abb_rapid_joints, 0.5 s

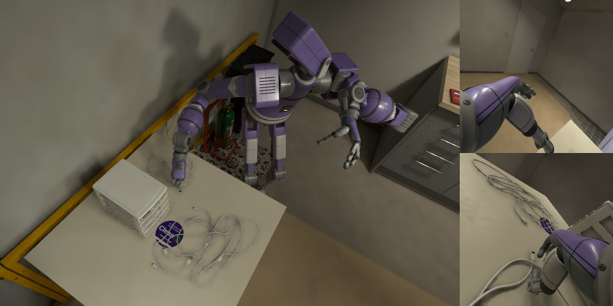R joints -26 28 46 104 60 -39 -27, 211 -557 19, 4 -15 -99, 98 -21 7, 16, tips 17 25 106, 17 69 108, 6 44 74, -10 40 66. L joints 117 29 -62 129 -131 92 -45, 467 -56 499, 34 -75 -57, -92 -40 -1, 96, tips 15 12 123, 21 -106 124, 4 -106 125, -13 -107 122. Torso joints 446. Camera 902 -626 1231, -54 24 -80, 25 96 12
T_ROB_R: MoveAbsJ [-25.6,27.8,46.0,103.6,60.4,-39.3,-27.1], vmax, fine, tool0;
T_ROB_R: g_MoveTo 16.2;
T_ROB_R: Set_thumb [17.0,25.0,106.4];
T_ROB_R: Set_index [17.2,68.6,107.7];
T_ROB_R: Set_middle [6.5,43.9,74.0];
T_ROB_R: Set_ring [-9.8,40.3,66.0];
T_ROB_L: MoveAbsJ [116.6,28.8,-62.3,129.5,-131.3,91.7,-45.3], vmax, fine, tool0;
T_ROB_L: g_MoveTo 96.0;
T_ROB_L: Set_thumb [15.1,12.0,123.1];
T_ROB_L: Set_index [21.1,-105.6,124.2];
T_ROB_L: Set_middle [4.0,-106.2,125.3];
T_ROB_L: Set_ring [-12.5,-106.9,121.5];
Set_torso [446.1];

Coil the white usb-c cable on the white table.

T_ROB_R: MoveAbsJ [-27.1,28.1,48.2,106.2,60.5,-41.2,-25.2], vmax, fine, tool0;
T_ROB_R: g_MoveTo 17.0;
T_ROB_R: Set_thumb [16.5,24.7,106.5];
T_ROB_R: Set_index [16.9,68.5,107.3];
T_ROB_R: Set_middle [6.5,44.6,73.6];
T_ROB_R: Set_ring [-9.9,40.2,65.5];
